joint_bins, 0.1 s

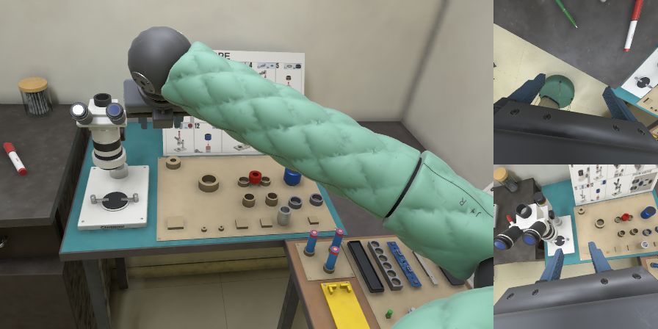R joints 103 59 -85 123 76 -75 50, 737 -219 301, 58 18 -80, 29 -96 0, 48. L joints 91 53 -72 116 -82 106 -86, 671 237 255, 0 0 -100, 50 -87 0, 110. Torso joints 558. Camera 117 -382 680, 81 0 -59, 7 -99 10

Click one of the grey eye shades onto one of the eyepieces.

125 130 127 122 133 127 115 110 128 128 128 128 128 128 128 255 128
